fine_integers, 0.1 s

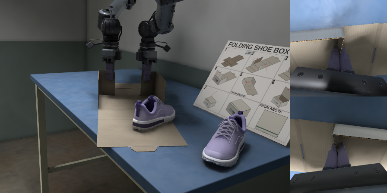R 111 42 84, 0 0 -100, 38 -92 0, 6. L -44 29 84, 0 0 -100, 19 98 0, 6. Base. Camera 30 -1165 328, 7 96 -26, 100 -5 5
11109,4216,8358,-30794,-6153,40,568,-4414,2889,8392,2930,31236,28,568,0,0,0

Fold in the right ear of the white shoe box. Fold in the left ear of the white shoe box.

12025,2949,8353,-29368,-11165,-37,565,-5047,1381,8392,8088,30404,42,565,-20,-4,1
